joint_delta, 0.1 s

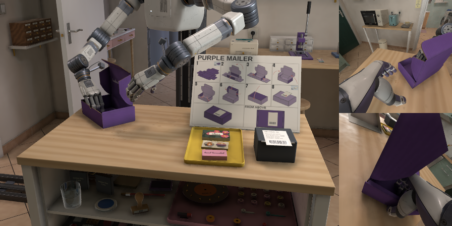R joints 45 11 -61 61 75 -56 -48, 549 36 16, -7 4 -100, 19 98 2, 52, tips 15 11 124, 21 87 126, 4 67 123, -12 81 122, -26 82 109. L joints 59 70 -83 86 129 -39 -23, 522 319 149, -22 -51 -83, -93 36 3, 75, tips 15 -2 125, 21 -92 126, 4 -92 125, -12 -93 122, -28 -94 107. Torso joints 798. Base. Camera 1350 1331 541, -65 -68 -34, -72 70 -1

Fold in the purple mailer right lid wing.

R509501497505492484519496t500501500i500495500m500499502r500495500l499496500 L531549458566387573653507t500504500i500497500m500497500r500497500l500498499 B500500500
